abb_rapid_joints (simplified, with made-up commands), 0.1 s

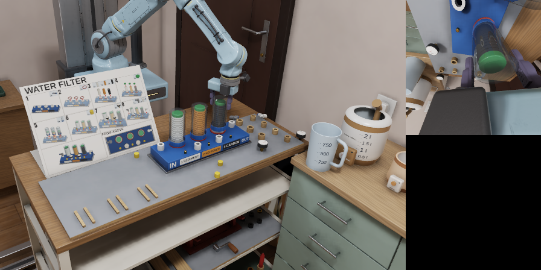R joints -19 43 4 89 -17 56 76, 588 216 965, -1 1 -100, -92 -40 0, 57. Torso joints 566. Base. Camera 1547 -617 1584, -69 52 -51, 58 81 5
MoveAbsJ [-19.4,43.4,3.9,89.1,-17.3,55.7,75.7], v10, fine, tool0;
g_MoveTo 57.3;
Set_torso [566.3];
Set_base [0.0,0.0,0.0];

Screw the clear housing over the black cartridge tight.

MoveAbsJ [-22.6,43.6,-3.8,88.9,-10.8,56.7,95.5], v400, fine, tool0;
g_MoveTo 50.7;
Set_base [0.0,-0.1,0.0];
